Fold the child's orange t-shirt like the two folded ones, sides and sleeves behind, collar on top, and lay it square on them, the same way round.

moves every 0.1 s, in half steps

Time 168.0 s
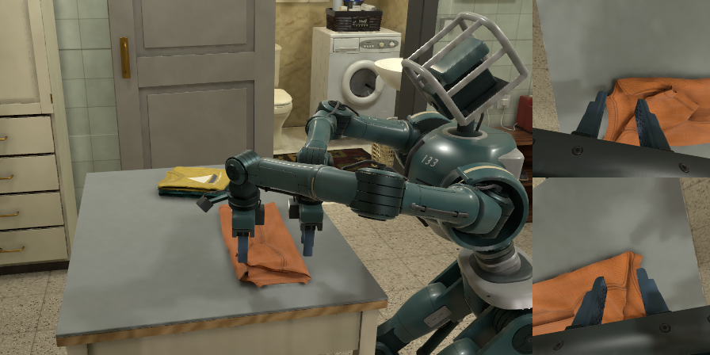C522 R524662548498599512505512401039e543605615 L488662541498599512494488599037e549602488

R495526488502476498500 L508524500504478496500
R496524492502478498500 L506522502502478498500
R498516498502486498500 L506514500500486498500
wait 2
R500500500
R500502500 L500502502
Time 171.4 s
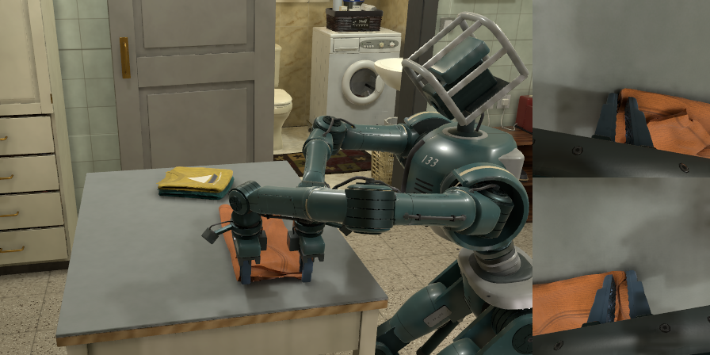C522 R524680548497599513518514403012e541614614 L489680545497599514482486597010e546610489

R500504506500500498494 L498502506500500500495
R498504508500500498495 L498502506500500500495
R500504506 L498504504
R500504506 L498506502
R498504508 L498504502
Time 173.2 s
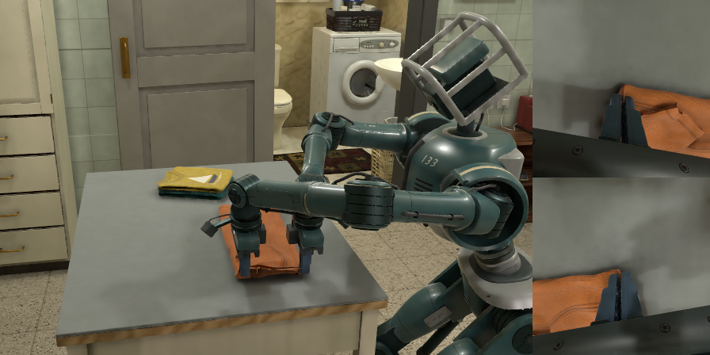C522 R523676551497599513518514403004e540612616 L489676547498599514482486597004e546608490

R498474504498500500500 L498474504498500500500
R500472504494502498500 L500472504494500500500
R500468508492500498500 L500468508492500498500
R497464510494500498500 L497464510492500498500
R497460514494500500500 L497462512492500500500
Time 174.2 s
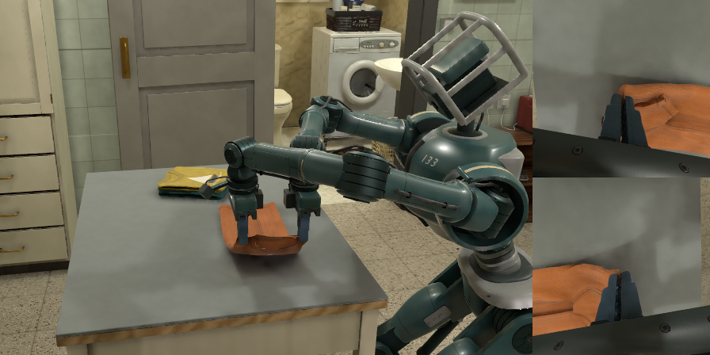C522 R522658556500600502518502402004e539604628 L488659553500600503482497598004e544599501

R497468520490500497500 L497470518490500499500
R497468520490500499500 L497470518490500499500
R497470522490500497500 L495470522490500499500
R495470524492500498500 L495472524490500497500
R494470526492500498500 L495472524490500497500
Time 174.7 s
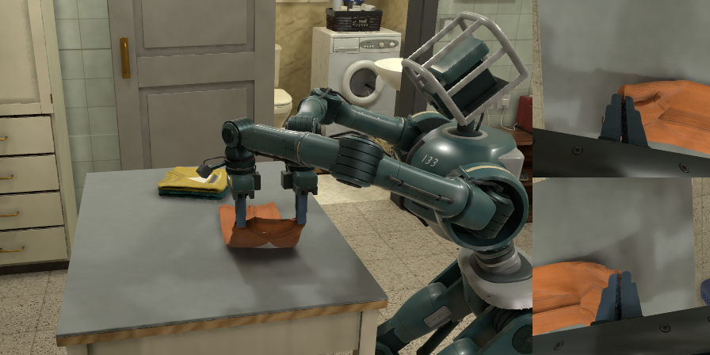C522 R521650562501600494518494402004e540601638 L487651558501600494482506598004e543595511

R494470528490500499500 L495474524490500499500
R494472530490502497500 L494474528490502499500
R496474528490500497500 L494476526490502499500
R497484518 L497486518
hold
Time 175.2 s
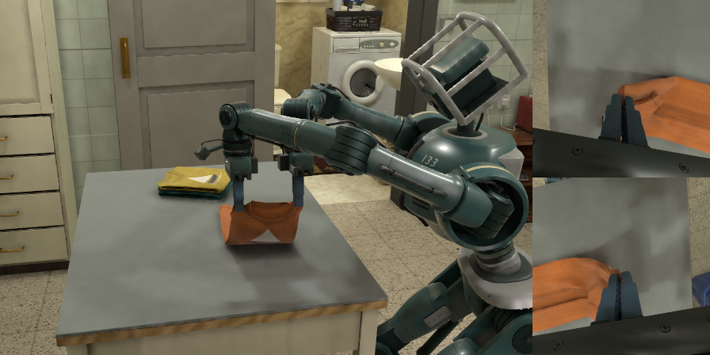C522 R520643569503599486518486403004e540600647 L486645564502599486482514597004e542594523

hold
hold
hold
hold
B500499500
B501494500
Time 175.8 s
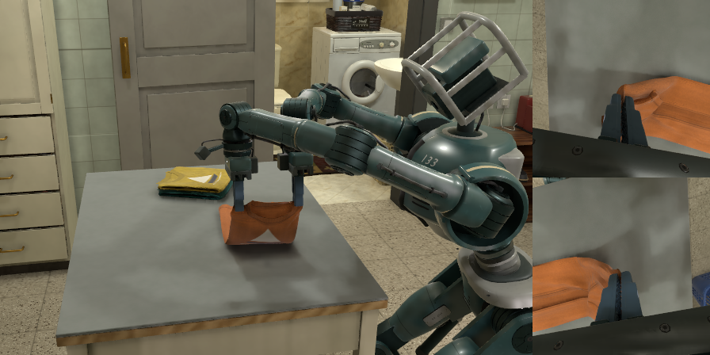C522 R520643569503599486518486403004e540600647 L486645564502599486482514597004e542594523

B502487500
B504480500
B505474500
B506470499
B506467499
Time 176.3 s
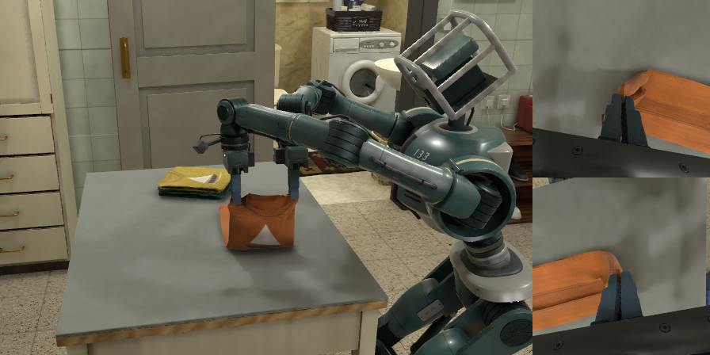C522 R518643582503599486518486403004e538600658 L483645577502599486483514598004e540594534

B506465500
B506465500
B506468500
B505472499
B504476500
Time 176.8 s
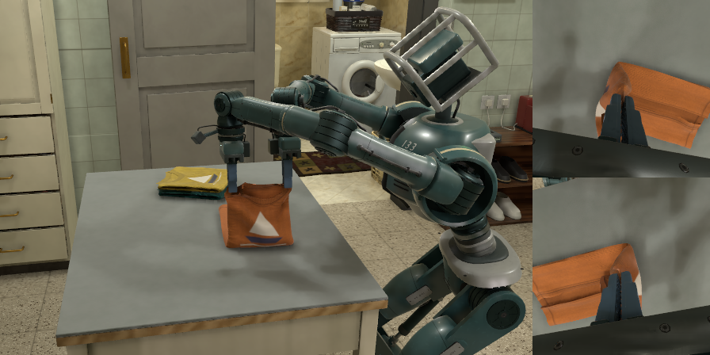C522 R515643599503599486518486403004e535600676 L480645594502599486483514598004e537594551

B503482500
B502489500
hold
hold
hold
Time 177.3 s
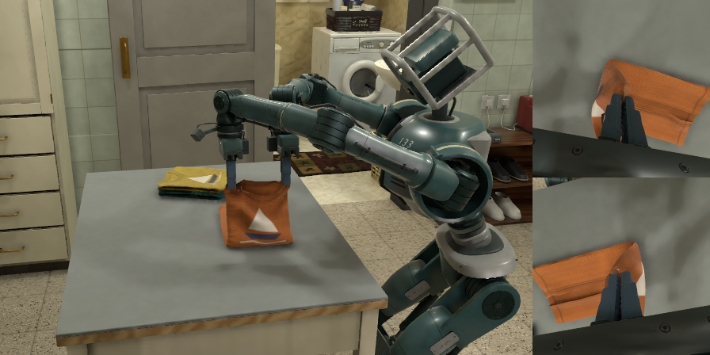C522 R514643602503599486518486403004e535600681 L480645598502599486483514598004e536594557

hold
hold
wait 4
B500498500
B501493500
B503486501
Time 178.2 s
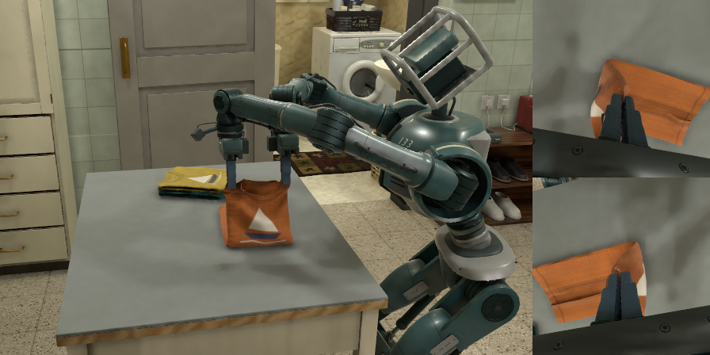C522 R514643604502599487518486403004e535600682 L480645599502599487483514598004e536594558

B505479501
B506472501
B506468501
B506466501
B506466501
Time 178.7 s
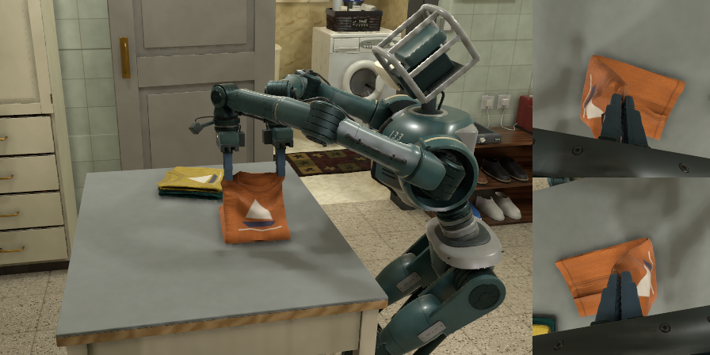C522 R511643619503599486518486403004e531600696 L477645615502599486482514597004e533594572

B506468501
B506472501
B505477500
B504483500
B502491500
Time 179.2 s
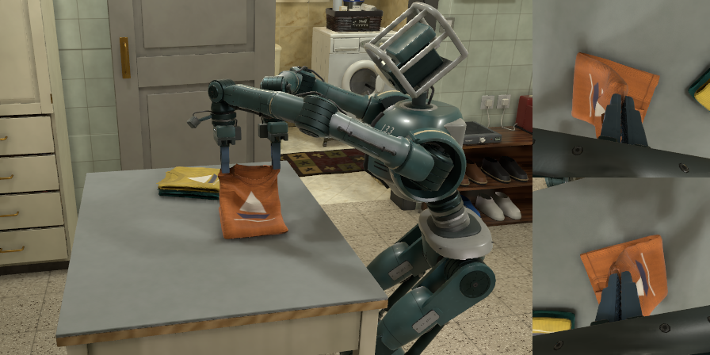C522 R508643632503599486519486403004e529600710 L474645627502599486482514597004e531594585

hold
hold
hold
hold
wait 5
R500500498 L500500498
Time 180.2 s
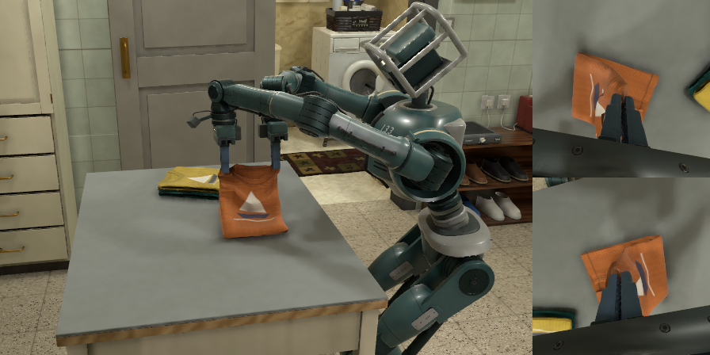C522 R508643632503599486519486403004e528600710 L474645627502599486482514597004e530594586

R502500492 L502500492 B501497500
R503500486 L503500486 B501494500
R503500484 L503500484 B502491500
R505500480 L505500480 B502489500
R506500474 L506498474 B503488500
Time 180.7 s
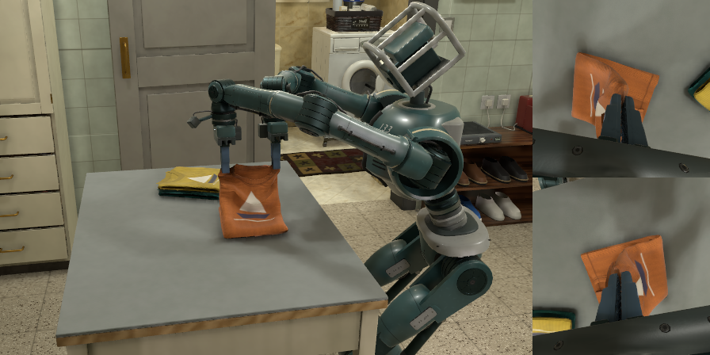C522 R508643631503599486518486403004e527600710 L474645627502599486482514597004e530593585

R506500472 L506500472 B503486500
R506500470 L506500470 B503485500
R508500470 L506500470 B503485500
R508500470 L508500470 B503485500
R506500470 L508500470 B503486500
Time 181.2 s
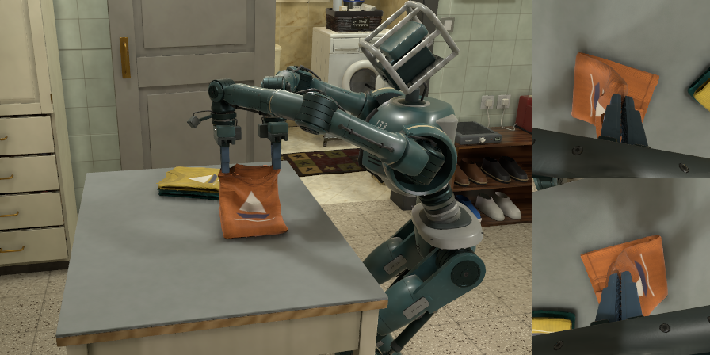C522 R509643631503599486518486403004e526600711 L474645627502599486482514597004e530592585

R506500474 L506500474 B503486500
R505498476 L505500476 B503488500
R505500480 L503500478 B503490500
R503500484 L503500484 B502492500
R503500490 L503500490 B501495500
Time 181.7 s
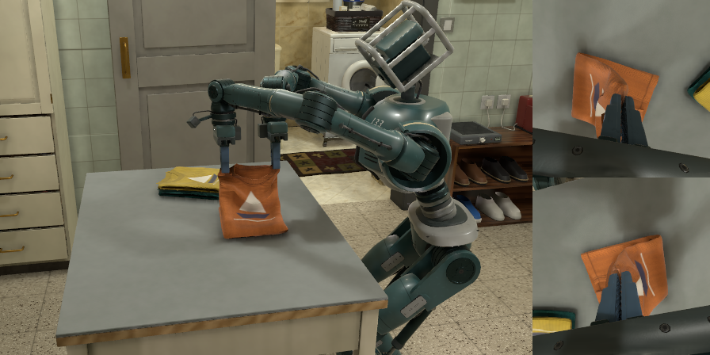C522 R508643631503599486519486403004e525600711 L474645627502599486482514597004e530592586

R502500496 L502500496
R500500498
hold
hold
L500500500
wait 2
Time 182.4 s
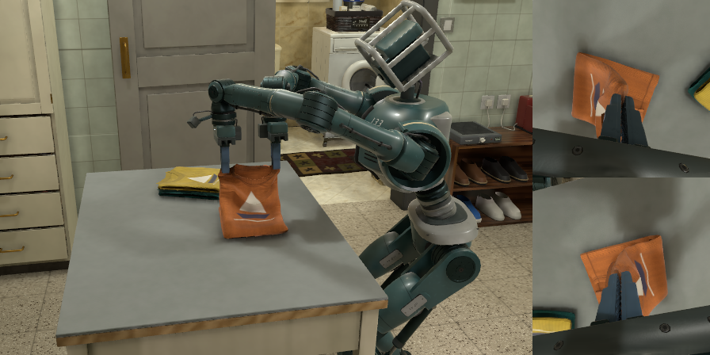C522 R508643631503599486519486403004e525600711 L474645627502599486482514597004e531592586

R499508510496500500500 L500508506494500500500
R499516518490500497500 L497516512490500497500
R497522524488500497500 L497522516488500497500
R497522522488500497500 L497520514488500497500
R499522520488500497500 L497520512488500497500
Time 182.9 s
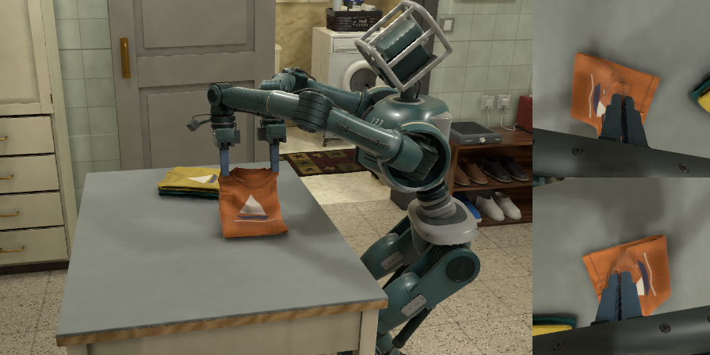C522 R508647635504598479518479404004e523604719 L474648629504598479482522596004e528593591

R497520518488502497500 L497522514488500497500
R497522518488502497500 L497522512488500499500
R499522516488500497500 L497522510488500499500
R499524514488500497500 L497522510488500497500
R497524514488500497500 L499524512488500497500
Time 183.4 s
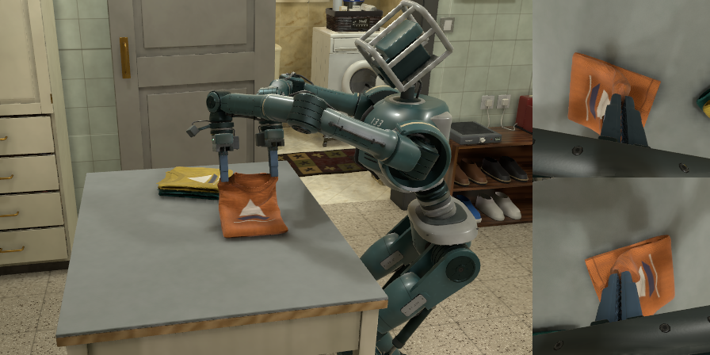C522 R507653640506595469517468407004e522610729 L473654632506595469483532593004e526596600

R497526514488500497500 L497524510488500497500
R499526514488500497500 L497526510488500497500
R499526512488500497500 L497526510488500499500
R497526510488500497500 L500524508488500499500
R498524508488500497500 L500522508488500497500
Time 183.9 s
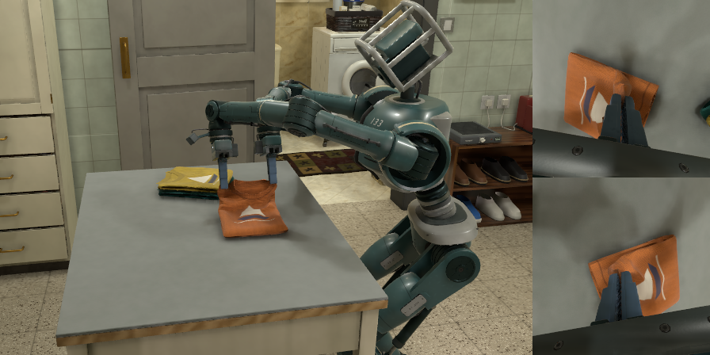C522 R507660643508591459516458411004e522618738 L473661635508591459483542589004e524601608

R498522508488500497500 L498522506488500497500
R500520508490500499500 L498520506490500499500
R500520506492500500500 L500520506492502500500
R500520506494500498500 L500518506494502500500
R500518506494500498500 L498518504494500498500
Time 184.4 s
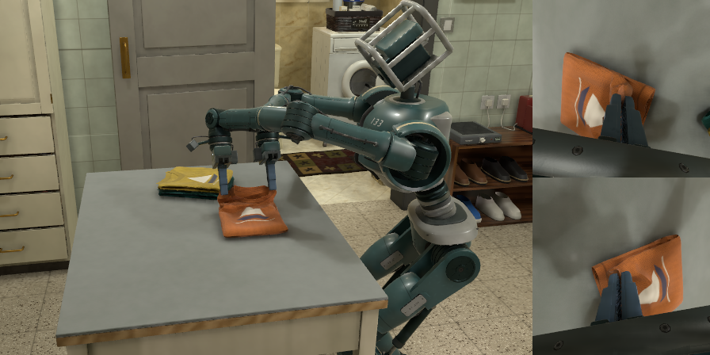C522 R506666645509587451516451414004e523624743 L472666637509587451484549586004e523605614

R500518506494500500500 L498516504494500498500
R500518504494500500500 L500516504494500500500
R500516504 L500514502494500500500
R500514502494500498500 L498514502494500500500
R500514502494500498500 L500512502494500500500
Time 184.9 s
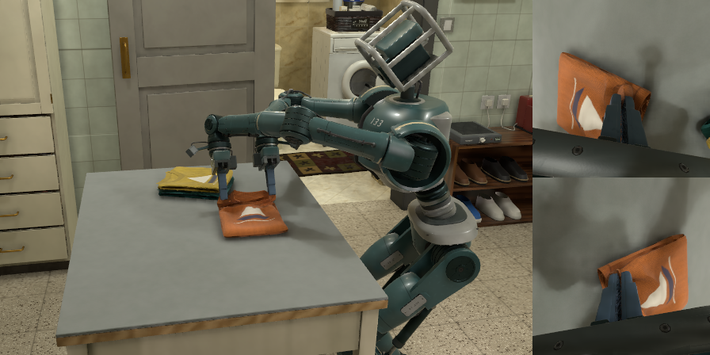C522 R506670646510584447515446417004e524628746 L472670637510584447485554583004e523610618

R500512502494500500500 L500512502494500500500
R500508500
hold
hold
hold
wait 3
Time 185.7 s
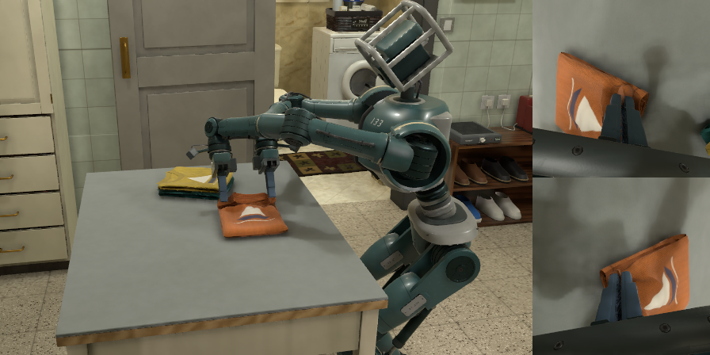C522 R506672646510583445515444418004e525630747 L472671638510583445485556581004e523611620

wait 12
R500502504 L500502502
R500502506 L498504506
R498502508 L498504508
R498502506500500498517 L500502506500500500516
hold
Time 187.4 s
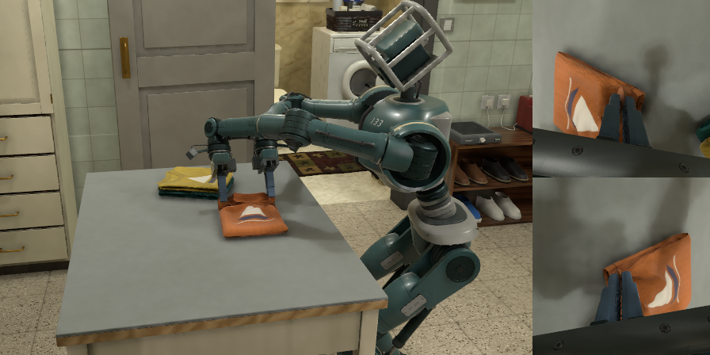C522 R506672648510583445515444418008e525630748 L472672639510583445485556581010e523612621

hold
hold
R500500502 L500500502
R500500508 L498500508
R499498514 L497498514
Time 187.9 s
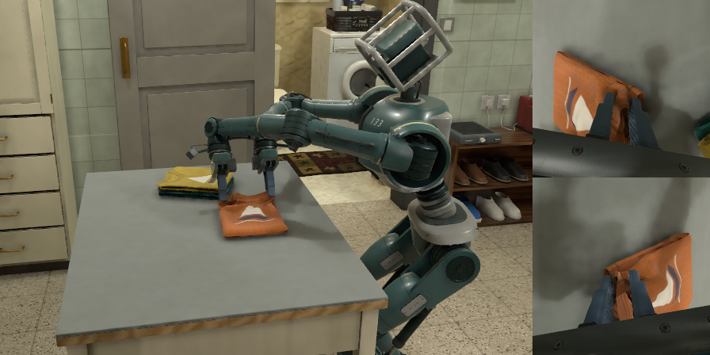C522 R506672648511583445515444418021e525630749 L472672640510583445485556582020e523612622

R497496516 L497496516502500500500
R497494516502500502500 L497494516
R497492514 L497494514
R497490512 L497492514
R497490512e504490508 L497490512502500500500
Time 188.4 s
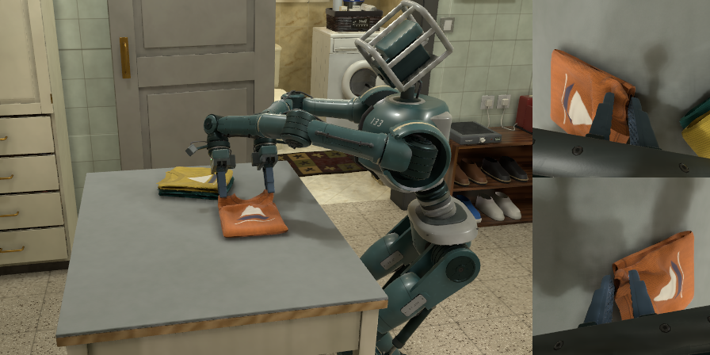C522 R505670652510584446515445418021e527629752 L471671644510583446485555582020e524614627

R497488512502500500500e502488504 L497488512
R497486512506500500500e500482502 L497484510506500500500
R497482512510500501503 L497482512508500502503
R499474510510500503500 L497474510510500503500
R499468510510500503500 L497468510512500503500
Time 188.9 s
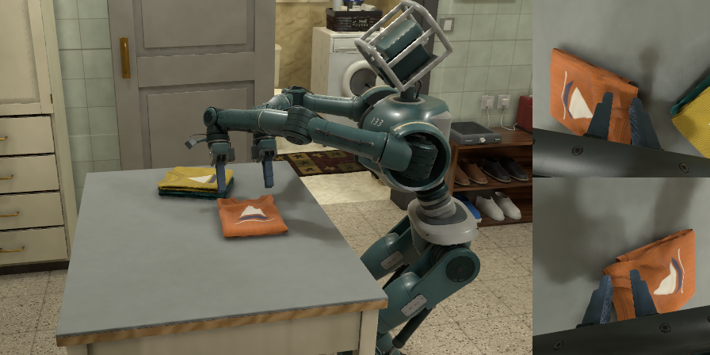C522 R504666655509587451516450415024e527624752 L470666647509586451484550585023e524612627

R498466508512500503500 L498466508512500503500
R498468506512500501500 L498466506512500503503
R500468502512500501500 L500470504512500501500
R500470500514500503504 L500470502514500501500
R500472498514500503500 L502472498514500503500
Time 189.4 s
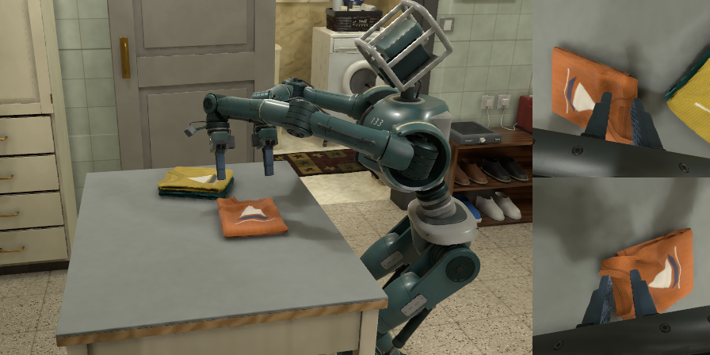C522 R504657657507592460516460410024e526617748 L470658648508592461484540590026e524605622

R500474496514500503505 L502470494514500503503
R500474492514500503500 L502472492514500503500
R503472488516498503500 L501472490514500503500
R503472486514500503500 L503472486514500503500
R503472482514500503503 L503472482514500503504
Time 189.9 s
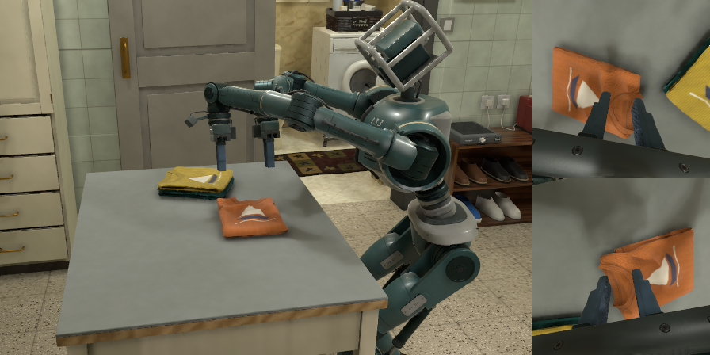C522 R505650654505596473517472406029e524609740 L471650646505596472483528594029e525598612

R503474480514500503500 L503472480514498503500
R503472478514500503500 L505474478514498501500
R503474476514500503500 L506474474516500501500
R504474474514500503500 L506474474514500503500
R503484482 L503484482508500502500
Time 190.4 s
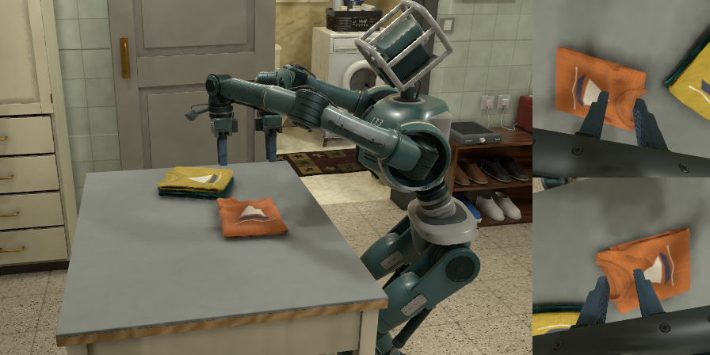C522 R506643648503599485518485403032e524601728 L472643639503599485482515597033e527594599

R502494494502500500503
R500500502500500500500
hold
hold
L500500500
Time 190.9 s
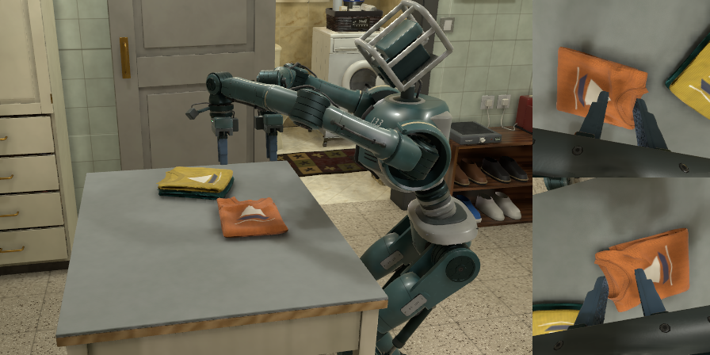C522 R506642648503599486518486403035e524601726 L472642639502599486482514597033e528593597

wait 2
B500501500
B499505500
B498511500
B496518499
B495523499
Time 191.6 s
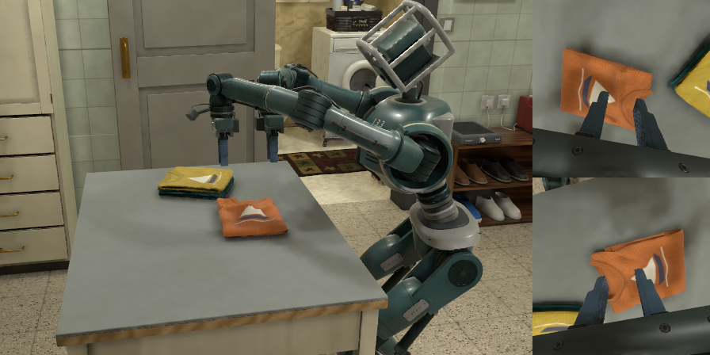C522 R507642644503599486518486403035e525601722 L473642635502599486482514597033e528593593

B494528499
B494531499
B493534498
B493536498
B492537499
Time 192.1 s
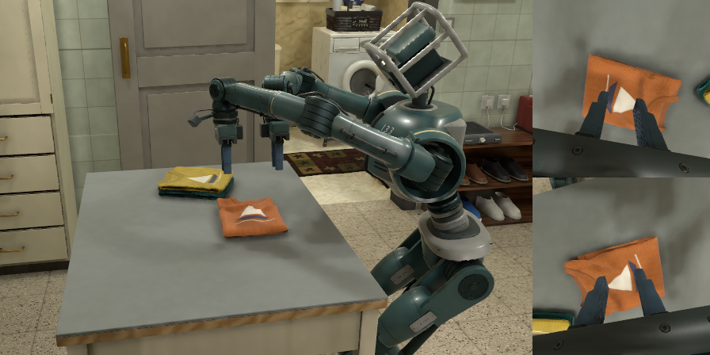C522 R510642628503599486517486402035e529601706 L476642619502599486482514597033e531593577

B492537499
B493535499
B494533498
B494530499
B494526499
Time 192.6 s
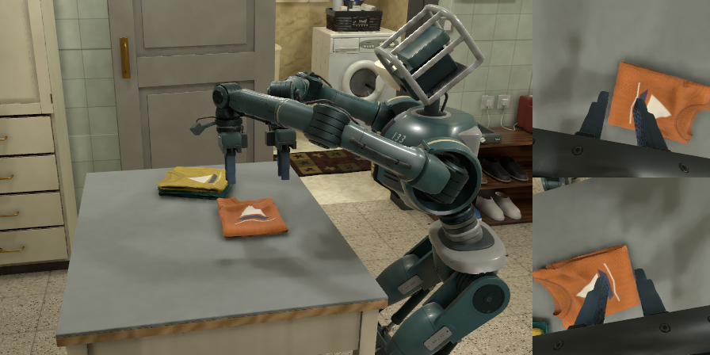C522 R513642610503599486517486402035e533601688 L479642602502599486483514598033e535593560

B495521499
B497516499
B498510500
hold
hold
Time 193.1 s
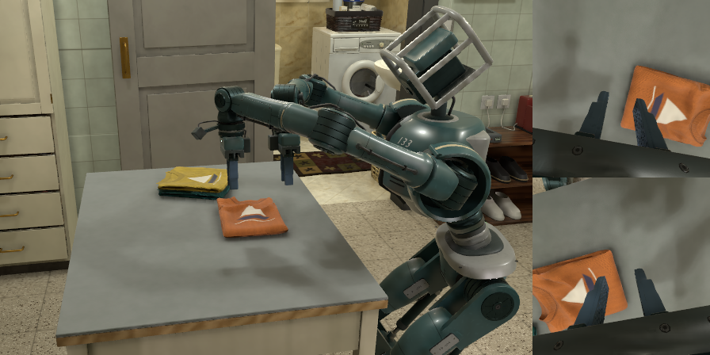C522 R515642602502599487517486402035e534601681 L481642594502599486483514598033e536593552

hold
hold
hold
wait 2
R498508500504500500500 L500508502504500500503
R498516500508500502500 L500516502508500500500
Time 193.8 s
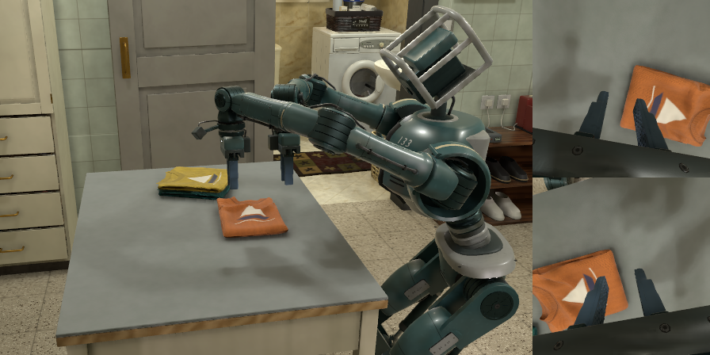C522 R515643603502599487517487402035e534601681 L481643595502599487483513598036e536593552

R496526500514500503500 L500526502514500503500
R496530502516500503503 L500530502516498503500
R494536502518498503500 L500536504518498503500
R494540502520498503500 L498538506520500503503
R494542502522498503500 L498540506522500503500
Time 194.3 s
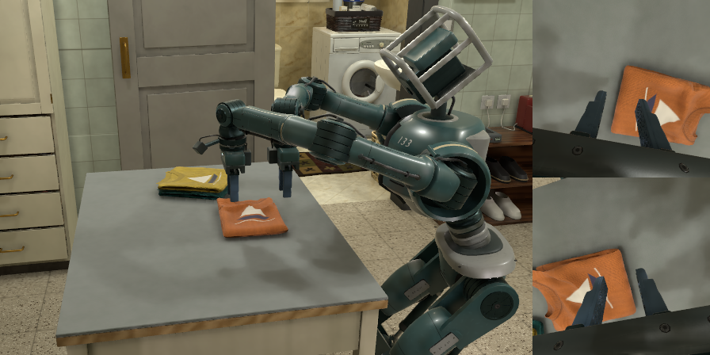C522 R514651603500600502518502402038e534602674 L480651596500600501482499598039e536597543

R494542502522500505500 L500542506524498503500
R494542502522500505500 L500542506522498505500
R494538502522500505503 L500538506522500505503
R496536502520498503500 L500534504520500503500
R496532502516498503503 L500532504518500503500
